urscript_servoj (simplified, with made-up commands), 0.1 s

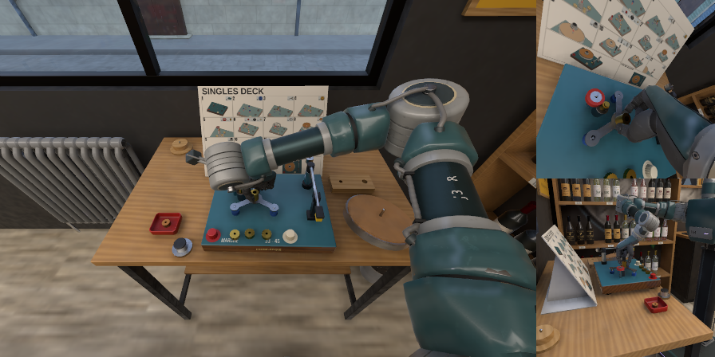R joints 101 32 -108 116 -118 98 -55, 508 -87 895, 0 -2 -100, 76 -65 1, 7, tips 16 31 125, 15 61 126, 7 45 63, -10 43 56, -22 42 51. Torso joints 621. Base. Camera 132 -24 1344, 68 -18 -71, -26 -97 0
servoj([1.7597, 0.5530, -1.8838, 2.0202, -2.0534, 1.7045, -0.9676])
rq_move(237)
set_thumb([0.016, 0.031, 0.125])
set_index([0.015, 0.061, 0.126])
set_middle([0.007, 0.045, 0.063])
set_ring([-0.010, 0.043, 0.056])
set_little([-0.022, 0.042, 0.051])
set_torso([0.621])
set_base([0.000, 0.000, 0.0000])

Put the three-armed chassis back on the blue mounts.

servoj([1.7514, 0.5536, -1.8900, 2.0197, -2.0641, 1.6992, -0.9641])
rq_move(255)
set_thumb([0.016, 0.047, 0.120])
set_index([0.018, 0.045, 0.120])
set_little([-0.021, 0.041, 0.052])
